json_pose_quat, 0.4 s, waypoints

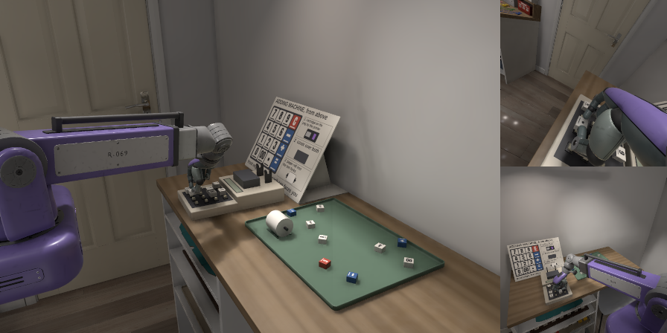R 487 295 63, -21 2 -98, 6 100 0, 0, tips 18 32 104, 19 62 105, 7 32 70, -8 29 64, -17 31 57. Base. Camera 163 -818 558, 40 85 -34, 90 -44 -4
{"arm": {"position": [0.487, 0.295, 0.063], "rotation": [0.105, -0.032, -0.994, -0.005], "gripper": 0.000, "thumb": [0.018, 0.032, 0.104], "index": [0.019, 0.062, 0.105], "middle": [0.007, 0.032, 0.070], "ring": [-0.008, 0.029, 0.064], "little": [-0.017, 0.031, 0.057]}, "base": [0.000, 0.000, 0.000]}

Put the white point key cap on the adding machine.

{"arm": {"position": [0.488, 0.296, 0.056], "rotation": [0.107, -0.033, -0.994, -0.005], "thumb": [0.017, 0.034, 0.102], "index": [0.020, 0.056, 0.102], "ring": [-0.008, 0.029, 0.063]}}
